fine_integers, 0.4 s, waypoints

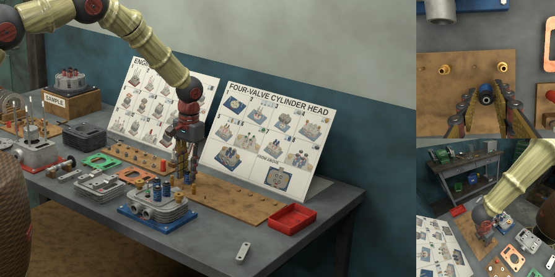R 635 303 46, 0 0 -100, -75 66 1, 27. Base. Camera 596 -1530 929, 5 92 -38, 100 -4 3
63477,30316,4552,12979,-28588,-98,2734,0,0,0

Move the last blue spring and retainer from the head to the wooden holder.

63433,30333,4827,12988,-28577,-105,2947,23,-1,0
